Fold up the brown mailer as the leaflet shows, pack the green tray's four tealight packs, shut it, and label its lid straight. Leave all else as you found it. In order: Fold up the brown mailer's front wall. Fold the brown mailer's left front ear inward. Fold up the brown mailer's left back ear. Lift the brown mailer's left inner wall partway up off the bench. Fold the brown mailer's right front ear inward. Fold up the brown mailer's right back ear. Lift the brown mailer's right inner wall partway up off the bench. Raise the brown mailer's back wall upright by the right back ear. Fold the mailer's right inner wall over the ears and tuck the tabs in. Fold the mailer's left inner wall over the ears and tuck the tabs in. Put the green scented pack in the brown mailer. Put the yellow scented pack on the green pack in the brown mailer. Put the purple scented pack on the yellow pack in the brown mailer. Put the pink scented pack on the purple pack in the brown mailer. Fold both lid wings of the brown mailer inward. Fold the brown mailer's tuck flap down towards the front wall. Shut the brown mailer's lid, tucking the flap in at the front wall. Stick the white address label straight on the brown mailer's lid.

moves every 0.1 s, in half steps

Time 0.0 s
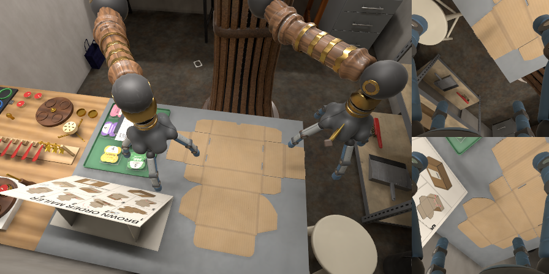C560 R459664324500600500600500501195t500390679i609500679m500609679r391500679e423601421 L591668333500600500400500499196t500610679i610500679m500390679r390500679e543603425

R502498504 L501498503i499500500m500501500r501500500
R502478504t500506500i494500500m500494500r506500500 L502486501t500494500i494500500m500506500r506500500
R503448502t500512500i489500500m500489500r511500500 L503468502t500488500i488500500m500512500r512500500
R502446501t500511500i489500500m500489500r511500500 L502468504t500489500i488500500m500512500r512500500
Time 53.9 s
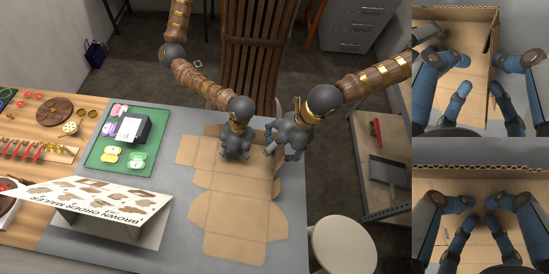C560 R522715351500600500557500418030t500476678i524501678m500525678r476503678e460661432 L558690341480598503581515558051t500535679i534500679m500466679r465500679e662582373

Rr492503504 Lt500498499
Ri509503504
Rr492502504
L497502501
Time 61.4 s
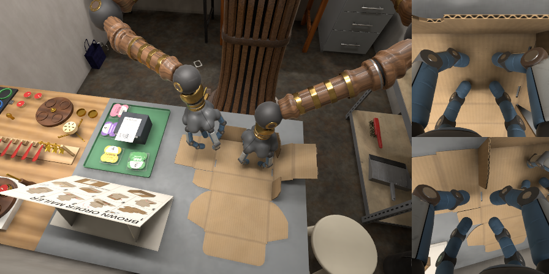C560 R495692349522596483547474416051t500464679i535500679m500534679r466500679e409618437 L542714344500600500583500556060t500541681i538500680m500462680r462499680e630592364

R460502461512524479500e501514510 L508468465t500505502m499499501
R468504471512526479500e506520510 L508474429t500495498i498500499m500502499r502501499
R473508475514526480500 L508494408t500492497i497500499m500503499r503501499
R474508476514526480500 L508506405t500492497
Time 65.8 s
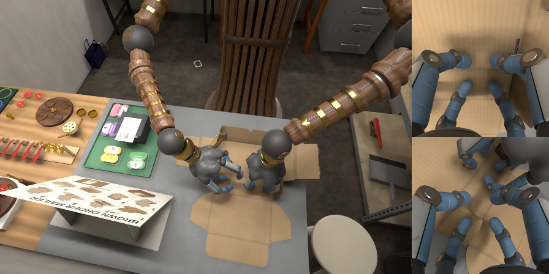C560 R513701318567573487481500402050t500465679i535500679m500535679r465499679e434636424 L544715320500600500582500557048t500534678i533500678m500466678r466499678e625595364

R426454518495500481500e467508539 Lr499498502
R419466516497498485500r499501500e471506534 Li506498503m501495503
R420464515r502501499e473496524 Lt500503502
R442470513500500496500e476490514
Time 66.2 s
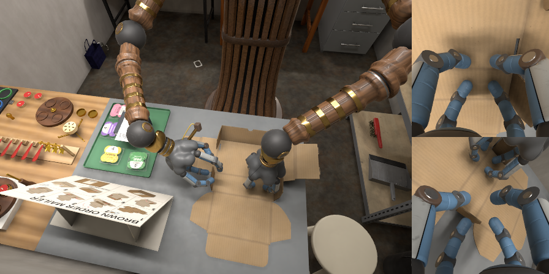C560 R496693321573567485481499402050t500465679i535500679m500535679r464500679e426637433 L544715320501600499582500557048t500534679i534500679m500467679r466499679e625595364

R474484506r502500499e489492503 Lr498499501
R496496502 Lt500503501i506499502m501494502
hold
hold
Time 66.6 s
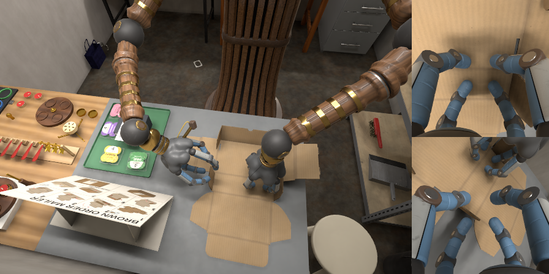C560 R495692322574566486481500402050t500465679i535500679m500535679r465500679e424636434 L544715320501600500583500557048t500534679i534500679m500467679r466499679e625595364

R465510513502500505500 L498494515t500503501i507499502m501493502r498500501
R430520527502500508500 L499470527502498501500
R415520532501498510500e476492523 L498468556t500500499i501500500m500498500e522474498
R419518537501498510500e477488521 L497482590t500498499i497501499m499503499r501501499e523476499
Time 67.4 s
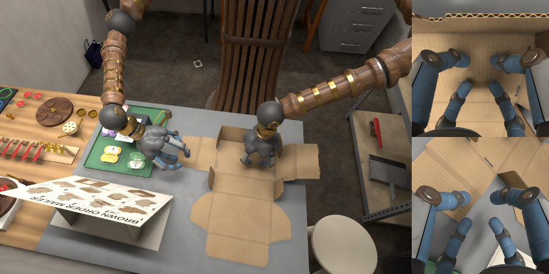C560 R467701340564576487482499402050t500465679i535500679m500535679r465500679e413636451 L543715344500600500582500557051t500535679i535500679m500465679r466500679e631591364

R483512587503498511500e475508569 L501530503
R488512583504498509500e481508563
R495508550503498506500
hold
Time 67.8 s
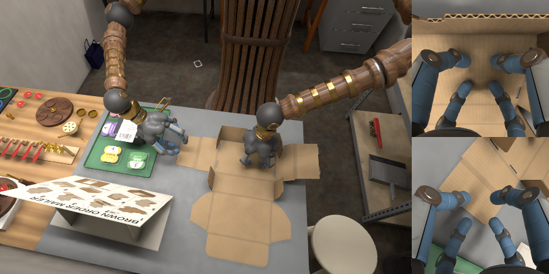C560 R464702354559580489482499402050t500465679i535500679m500535679r465500679e408638465 L543715344500600500582500557051t500535679i535500678m500465678r466500678e631592364

R503500499
Lm501500501
R502502501
R506516501 Li500499501r499499501
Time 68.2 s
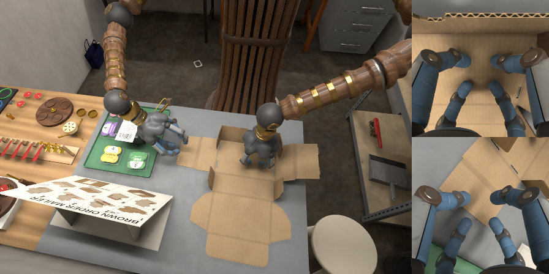C560 R464703354559580489483500401050t500465679i535500679m500535679r465500679e408638465 L543715344500600500582499557051t500535679i535501678m500465678r466500678e631592364

R512532500 Lt500499500
R514540499 Li501498501
R514538499
R517522498
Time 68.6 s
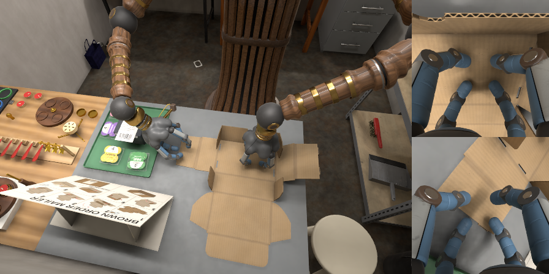C560 R467711354559580490483500401050t500465679i535500679m500535679r466500678e411642464 L543715344500600500582500557051t500535679i535501679m500465678r466500678e631592364

R522506498
R524500498e503498490 Lt500498501m501500502
R527502497r500500501e504500489
R524504498 Lr498498502
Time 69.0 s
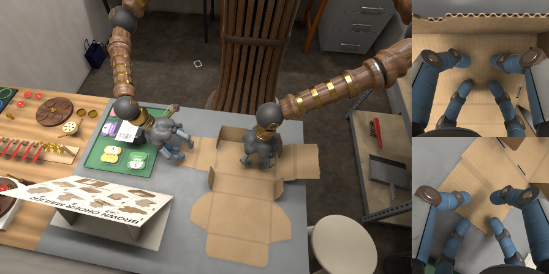C560 R469711353557581489482499402050t500465679i535500679m500535679r462500679e411641463 L543715344501600500582499557050t500535680i535500679m500466679r465500679e630592364

R521504500499500493500 Lt500498500i501498501
R515500502497500480500r505500500 L502522504499500502500r499499501
R511492501494500469500r506500500 Lm501499501
R516480500494500469500r509500499 Lt500497499m501498501
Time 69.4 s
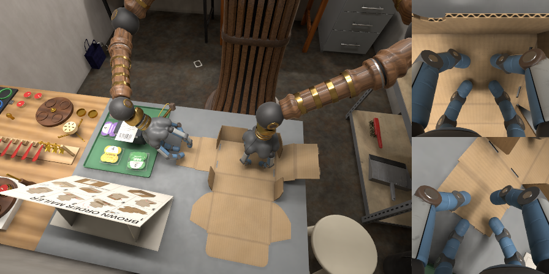C560 R469709354566574487482500402050t500465679i535500679m500535679r456500681e412644465 L543715344501600500582500557050t500535680i535499679m500466679r465500679e631592364

R524468498496498475500r511500498
R536458497496498482500r518501496e506506497 L502522504i501499500
R546452496498500487500r523500494e503500495
R563454494r528500492e507502488 Li502498501r500497500
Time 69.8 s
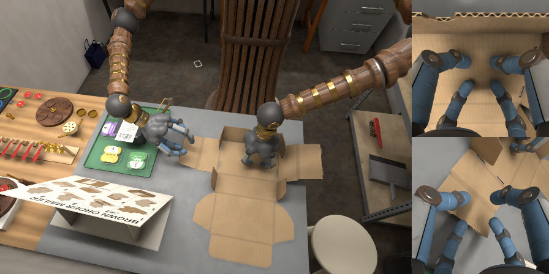C560 R473699352571569486482500402050t500465679i535500679m500535679r457500681e412644466 L544715343501600499582500558045t500533678i533500678m499468678r464502679e631592364

R569460491498498492500r528500491 Li503499502m502495502
R541470496494492494500r516500495 Lt500501500
R496476502489488499500r502499499 Li504499502m503494502r501496500
R468492507483484502500r491500503 Lt500502501i505499502m503494502r500496501
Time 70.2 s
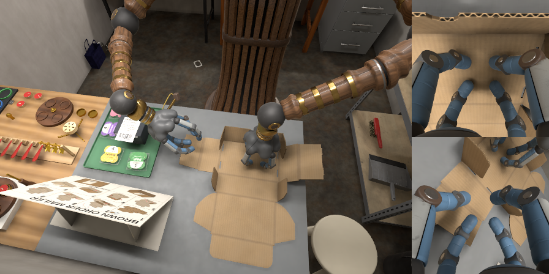C560 R478693352572568487489494401050t500465679i535500679m500535679r478500674e412643464 L544715343500600499582500558045t500532678i533500678m499468678r465501678e631592365

R463512509478478506500r487500505 Lt500503501m503493502r500496501
R464522507475474507500r489500504
R468522505474474509500 Li506500503m503492503
R471526507476474510500e495494497 Lt500503502
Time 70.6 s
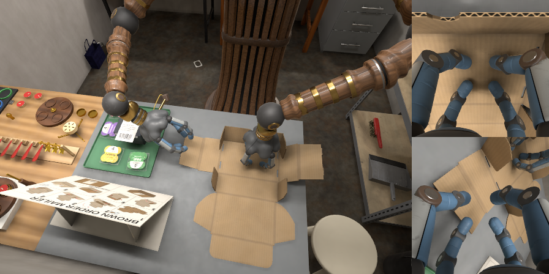C560 R470698353571570488508475404050t500465679i535500679m500535679r466500679e412643466 L544715343501600499582500557047t500533678i533500678m500467678r466499678e631592364

R473528508476474510500 Lt500504502i507499503m503492503r500498502
R475534504476476510500r499500500
R482538504476476510500 Li508499504m502491504r499498502
R486542504474476509500 Lt500504502
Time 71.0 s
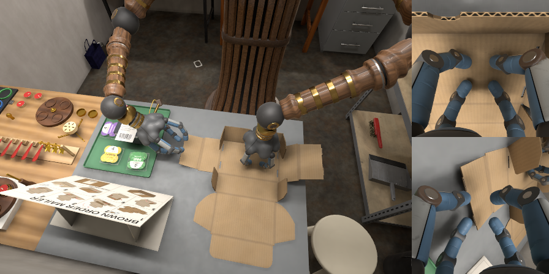C560 R465705354569572489526461412050t500465679i535500679m500535679r466500679e412644466 L544715343501600499582500558048t500534678i533500678m501466678r466499679e631592364

R499542502476476510500 Li509499504m501492503
R534530496484484507500e512508486 Lt500504502
R569512488494494506500e514506480 Lm501492503r498498501
R581502486e517508475 Lt500505502i510498504
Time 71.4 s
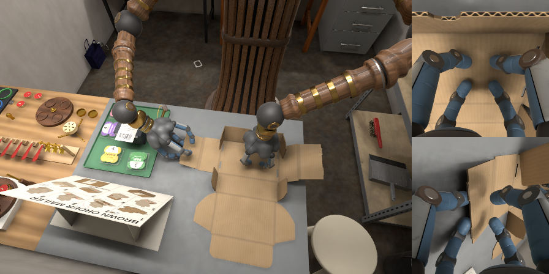C560 R471712353567574488539452421050t500465679i535500679m500535679r465500679e415646465 L543715343501600499582500557049t500534679i533501678m501465679r466500679e631592364

R579498487499500502500e517508473 Lm500492503
R571494488499500502500 Li511498504
R566484489500500504500
R552460493502500513500 Lr498498501
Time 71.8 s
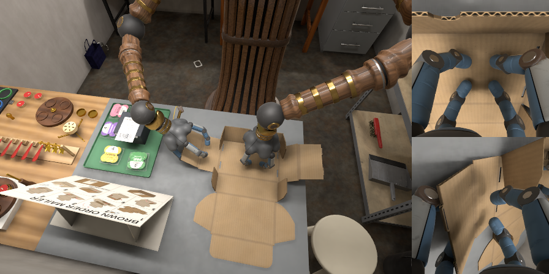C560 R488709350564576489541454421050t500465679i535500679m500535679r465500679e418647460 L543715343500600499582500557049t500534679i533500679m501465679r466500679e631592364

R540436495503500520500 Li512498504m500492503
R535428495505500528500e475440442 Lt500506502r498498501
R538434494506500533500t500501499e481430425 Lm499492503
R549448491507500536500e500434410
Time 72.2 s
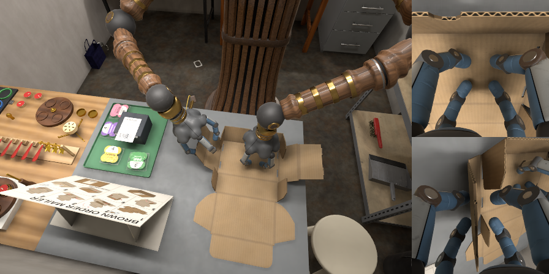C560 R495697349548587491548465420051t500465679i535500679m500535679r465499679e414636448 L543715343500600499582500557050t500534679i534500679m500465679r465500679e631592364

R561464489507500536500e522440400 Li512498504
R570472489507500536500e539442394 Lr498498501
R568476490506500533500e549448397
R543486492503500520500r501501500e536470436
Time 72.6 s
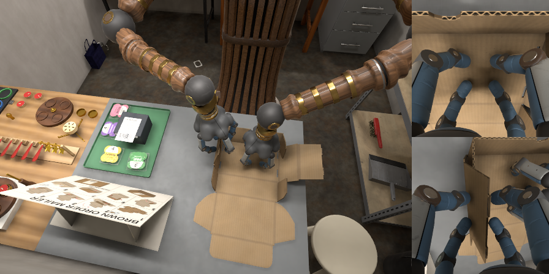C560 R509690347521598496556485418050t500465679i535500679m500535679r465499679e421623426 L543715343500600500582500557050t500535679i535500679m500465679r465500679e631592364

R515494497t500501500
Lm499492503
Rr502501499 Li511498503
Rr502501499
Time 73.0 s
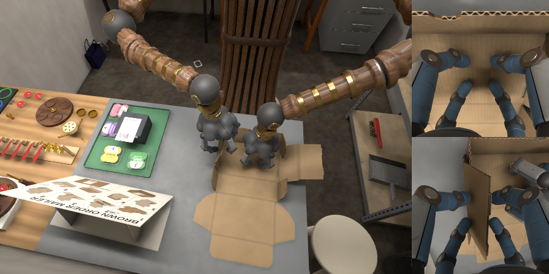C560 R509690347520598496556485418050t500466679i535500679m500535679r465500679e422622424 L543715343500600500582500557051t500535679i535500679m500465679r465500679e631592365

hold
R502502501
hold
Li509499504
Li508499504
hold
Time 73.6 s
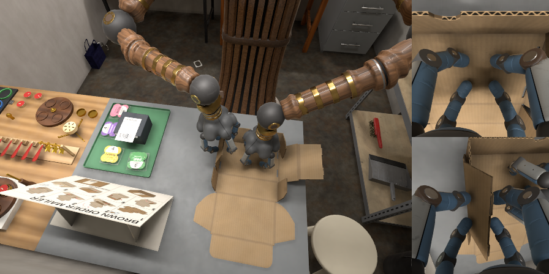C560 R509690346520598496556485418050t500466679i535500679m500535679r466500679e422622424 L543715343500600500582500557051t500535679i537499679m500465679r465500679e631592364

Li507499504
R499478502502500504500t500505500i494500500m500494500r500499500 Li507499503r499499500
R495434502505500512500
R493416489504500518500t500499500m500494500e510432450 Lm500493502
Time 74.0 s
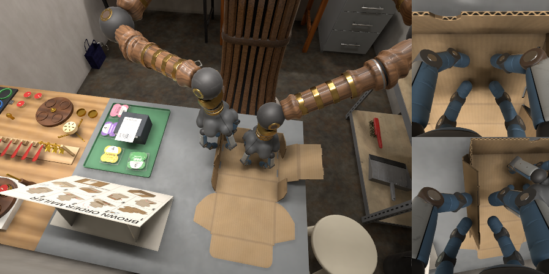C560 R508681346515599497556489418041t500469679i530500679m500530679r466500679e422618421 L543715344500600500582500557052t500536679i536500679m499465679r464500679e631592365

R491430467503500520500t500498500i494500499m500494499 Lt500504501i506500503
R490464444503500515500t500512495i484500492m500483492r516500493 Lr500499500
R489500418502500513500t500520491i476500486m500476486r526501487 Lt500503502r500499501
R489530409501500510500t500519491i479500487m500479487r524501488e561480445 Lt500503502i506500503m501494503r501499501
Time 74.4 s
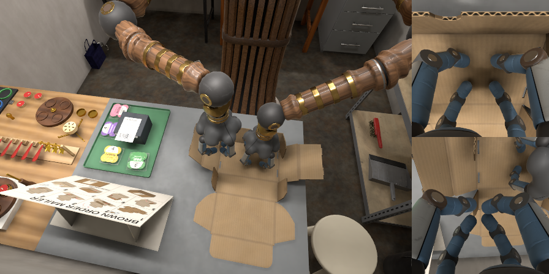C560 R505676332504600499557498418010t500482673i512500670m500512670r483500671e429607410 L543715344500600500582500557052t500536679i536499679m499464679r464500679e631592365

R490546412502500508500t500511495i486500493m500486492r515501493
R490562423499500506500t500490508i515501510m501515510r486500510
R491580442t500489508r487501510 Lt500502501i505500502
R492572466t500491505i511501507m500511507r489500507 Lr501499500
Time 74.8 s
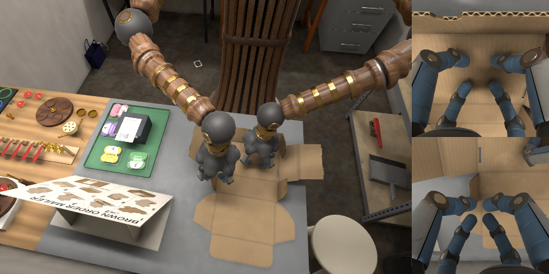C560 R503691317500600501557501418025t500476678i522500677m500521677r476500677e442608402 L543715344500600500582500557052t500536679i536500679m500464679r464500679e631592364

R495536488497500501500t500497502i506500503m500507503r496500503 Lm501495502
R497508498r499500501
Li504500503r502500500
Lt500501501
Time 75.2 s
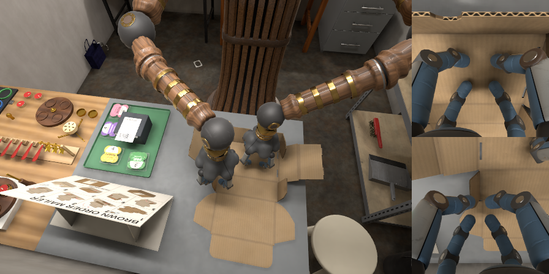C560 R503693316500600500557500418030t500475679i525500679m500525679r474500679e444611402 L543715344500600500582500557052t500536679i536500679m499464679r465500679e631592364

R496512502 L508522502m502495502
R485536506e500510504 L520524502i504501502
R483552506 L525526500i503501502m502496502
R489556503 Lm501498501
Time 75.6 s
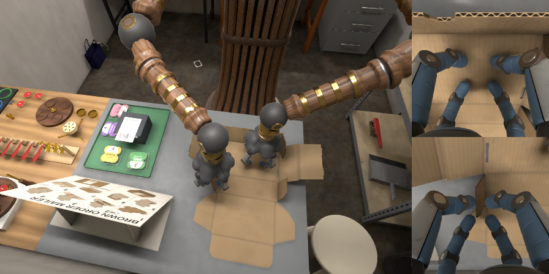C560 R500702317500600500557500418031t500475679i525500679m500525679r474500679e443613403 L544715344498600500582501557053t500534679i538496680m502461680r467499679e633592365

R500544500 Lt500503501i500505501
Lm499501501r499501500
R503502499 Li499506501m498502500
Li498507500r498501500
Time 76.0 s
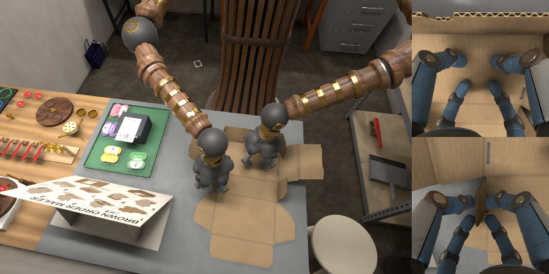C560 R500706317500600500557500418031t500475679i525500679m500525679r474500679e445616403 L544715343498600500582502557053t500534679i538496680m502461680r467500679e634592365

L515526502t500504501i497508500m497503500
Li496508500m497504500
Li497506500m496505500r498501501
R503496499 Lm496506500
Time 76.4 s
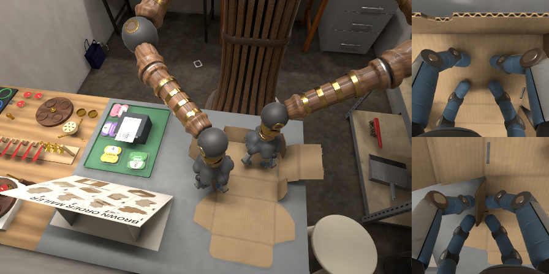C560 R500706317500600500557500418031t500475679i525500679m500525679r474500679e445616403 L545715343498600500582502557054t500534678i535501679m502461680r466500678e634592365

Lt500504502m496506499
Li499503500m495507499r497500501
Lt500505502m495507499
Li499503500
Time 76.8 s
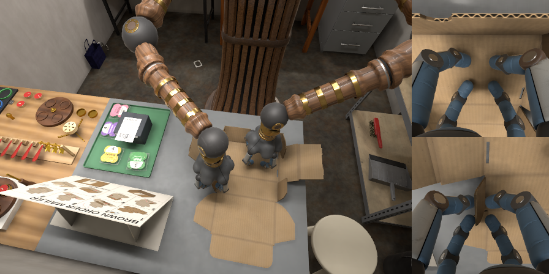C560 R500706316500600500557500418031t500475679i525500679m500525679r474500679e445616403 L545715344498600500582501557046t500533678i535501679m498467679r466499678e634592365

Rt500504500i497500500m500497500r503500500 Lt500506503r497502502
Rt500506500i495500500m500495500r505500500 Li499503501m499501500r496502502
Rt500506500m500495500 Lt500507503i499502501
Rt500506500i495500500m500494500r505500500 Lm500499500
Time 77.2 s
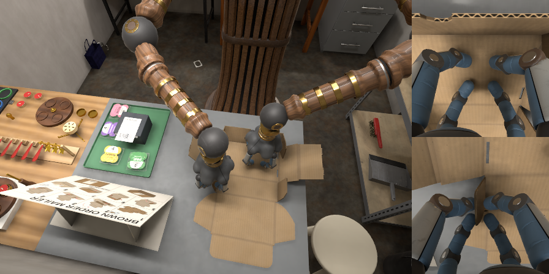C560 R500706316500600500557500418022t500480679i521500679m500522679r478500679e445616403 L545715344499600500582501557045t500533678i534502679m498468678r466499678e633592365

Rt500506500i495500500m500494500r505500500 Lt500508503r496503502
Rt500506500i495500500m500494500r505500500 Li500501501m501498501r495503503
Rt500506500i494500500m500494500r505500500 Lt500509504
Rt500506500i494500500m500494500r506500500 Li500500501m502498501r495504503
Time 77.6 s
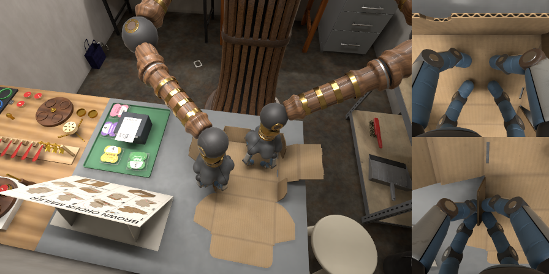C560 R500706316500600500557500418009t500487680i516500680m500515680r484500679e445616403 L545715344499600500582500557046t500533678i534502679m498468678r467499678e633592365

Rt500501499i499500499m500499499r506500500 Li500500501m502497501r494504503
R502500501i500500499r506500500 Lt500510504
Rt500505498i496500498m500495498r503500499 Li501499501m502496501
Rt500509497i490500496m499490496r505500496 Lt500510503r493504503
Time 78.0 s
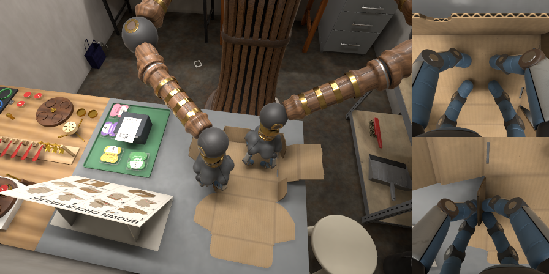C560 R500706317500600500557500418008t500488680i515500680m501515680r487500680e445616403 L545715343500600500582500557047t500533678i534501679m500467678r467499678e633592365

Rt500511495i486500493m499486493r509501493 Lm502496501r493504503
Rt500512494i485499492m499484492r512500492
Lm501496501r492504503
Ri487498493 Li500499501r492504503
Rm499486492
Li500498501r492504503
R502498504
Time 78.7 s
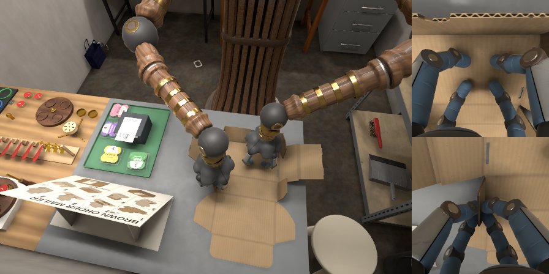C560 R500706317500600500557500418004t500489680i513501679m501513680r488500678e445616403 L545715343500600500582500557050t500535678i535501679m501465679r466501678e633592365

R509488517 Lr492503503
R516478532 Lt500508503
R519478543495500502500 Lt500507503
R522484551489500503500e465502521 Lr492502503
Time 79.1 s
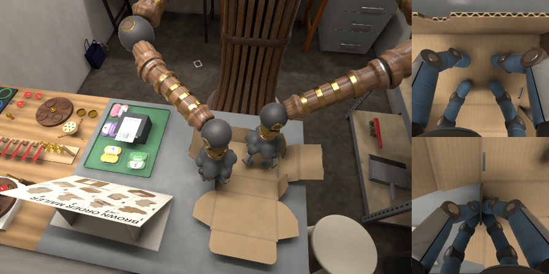C560 R503702322500600497557498418004t500490680i513502679m501513680r488500678e441616406 L545715344500600500582500557052t500536679i535501679m501465679r465501679e633592365

R517492555481500505500i488496493m498486492 Lt500506503m499498502
R516498557474500506500 Lt500505503r492501504
R515508559469500506500 Li500497501m497498502
R515518559469500506500 Lt500504502r492500503
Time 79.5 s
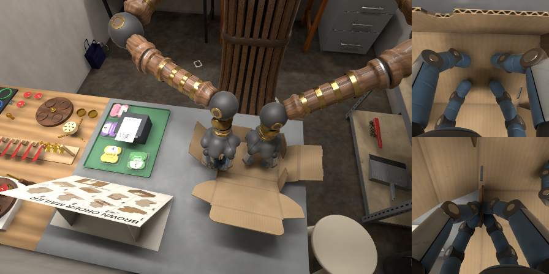C560 R505701332495597476557484420003t500490680i513502679m501513679r489500678e430619415 L546715344500600500582500557052t500536679i534501679m502465679r465502679e633592365

R515528555476498502500i488494493m498486492r510501494e475530541
R513534546483498502500 Lt500504502m496498501r492500503
R509526528 Lt500503502r492499503
R507516513500500500500
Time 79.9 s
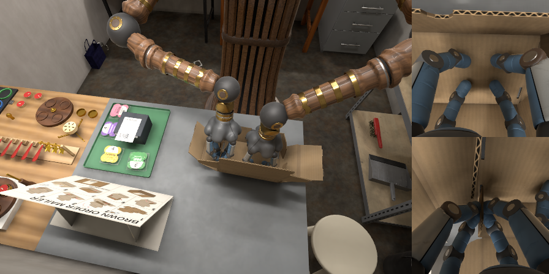C560 R507705340493592462558473423002t500490680i513502679m501512679r488500678e426624422 L546715344500600500582500557052t500536679i534500679m502465679r465501679e633592365

Lt500503501i501498500
Ri488493493m497487493 Lm495499501
R503508502t501512493i485493492m497484491r512502493 Lt500503501
R504512505503502499500t501515490i480492488m497479487r518502490 Lt500502501r492498502
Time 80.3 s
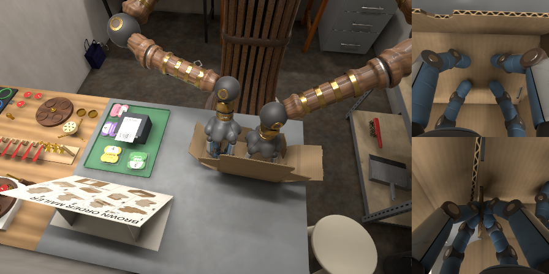C560 R507706340493592462558473423002t500490680i513502679m501512679r489500678e426625423 L546715344500600500582500557052t500536679i534500679m501465679r465501679e633592365

R504518509503504499500t501516490i479492487m497478486r518502489 Lm495499501
R503522511502504501500t501516490
R503522511502504501500t501516490m497479487 Lt500502501i502498501r493498503
Li502499501
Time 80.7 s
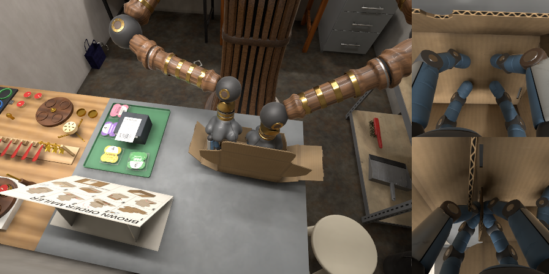C560 R507707342492592462556472422001t500491679i512502679m501512679r489500677e426627423 L546715344500600500582500557051t500535679i534499679m498465679r464500679e633592365

Lt500501501m498498501r494498503
hold
Lm499498501
Rt501516490i479491487r517502490 L507518499t500505502i505499501m500494502r491498503
L507480504501504503500t500512501i512500500m500487501r484498502
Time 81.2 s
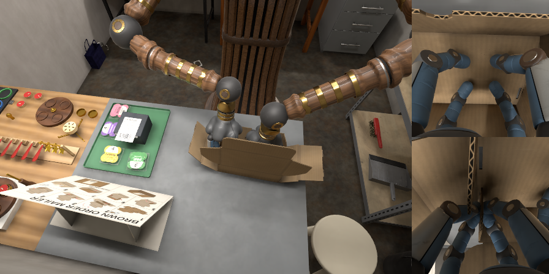C560 R507708342492592462556472422001t500491679i512502679m501511679r489500677e426627423 L546715344500600500582500557054t500537679i536499679m498464679r462499680e633592365

L508440509501506507500t500516501i516500500m501483501r480499502e536462502
L507424511500506521500t500509499i509501500m502491499r491501499e566458510
L513436510499504530500t500501499i503501500m502498499r501501498
L516452509501504535500t500497499i498501500m501502499r506501498
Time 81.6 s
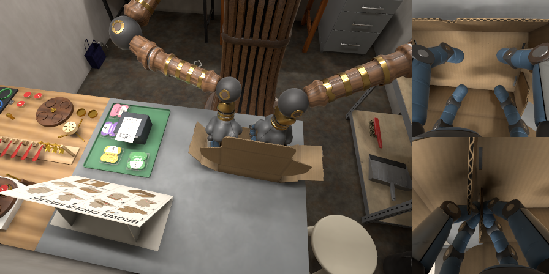C560 R507708342492592462556472422001t500490679i512501679m501511679r489500677e426627423 L547702346487599500583511554077t500548679i548499679m499452679r449499680e647585367

Rt501516490i479490486m496480487r517503490 L515460506503504536500m501502500
L516466504503504536500
L514468503500502537500e589530550
L513468505500502537500
